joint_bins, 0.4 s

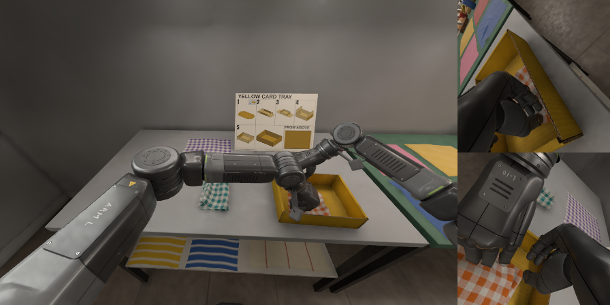R joints 77 51 -66 83 109 -79 -59, 508 -233 919, 0 0 -100, 4 100 0, 16, tips 15 31 124, 21 62 125, 4 62 126, -13 63 121, -28 65 110. L joints 90 -6 -94 79 80 -54 -9, 421 -218 880, 21 9 -97, 5 99 11, 3, tips 15 -38 124, 21 -56 125, 4 -56 126, -12 -57 122, -27 -59 109. Torso joints 255. Base. Head 2 34. Camera 119 0 1356, 78 3 -62, 4 -100 0

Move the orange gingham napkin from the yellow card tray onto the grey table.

128 128 128 128 128 128 128 43 128 128 128 128 128 128 128 128 128 128 128 128 128 128 128 116 138 133 131 130 143 121 8 128 128 128 128 128 128 128 128 128 128 128 128 128 128 128 128 128 128 128 128 128
